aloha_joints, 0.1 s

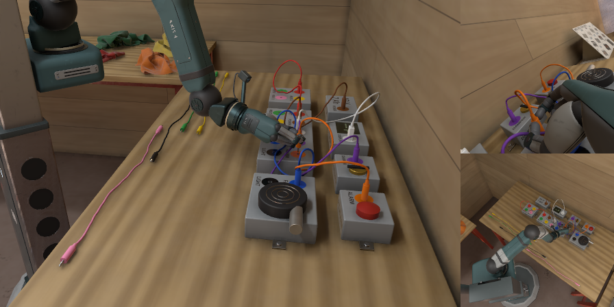R joints 67 57 104 -55 73, 359 -615 84, 81 -44 -39, -45 -89 7, 1, tips 18 36 106, 19 58 108, 6 45 64. Torso joints 681. Base. Camera -281 -1176 481, 55 70 -46, 79 -62 0
[1.172, 0.997, 1.809, -0.960, 1.268, 0.01, 0.018, 0.036, 0.106, 0.019, 0.058, 0.108, 0.006, 0.045, 0.064, 0.681, 0.000, 0.000, 0.000]

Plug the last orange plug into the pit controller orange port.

[1.172, 1.011, 1.801, -0.966, 1.267, 0.00, 0.019, 0.040, 0.104, 0.019, 0.055, 0.106, 0.006, 0.044, 0.063, 0.681, 0.000, 0.000, 0.000]
